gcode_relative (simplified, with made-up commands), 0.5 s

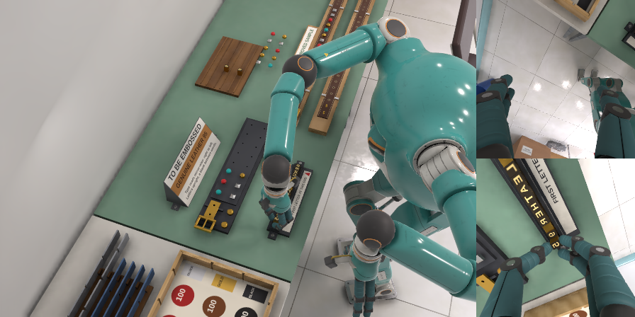R 463 199 51, -4 1 -100, -61 79 3, 8, tips 0 -13 145, 12 13 147, -12 11 146. L 330 480 234, 0 0 -100, 0 -100 0, 126, tips 0 75 145, 12 -74 147, -12 -74 147. Base. Camera 634 978 1394, -5 -60 -80, -100 9 0

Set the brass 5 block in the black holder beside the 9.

T1 G91 G1 X0.2 Y-0.4 Z-11.7 A0.2 B0.0 C-0.1 S0.0
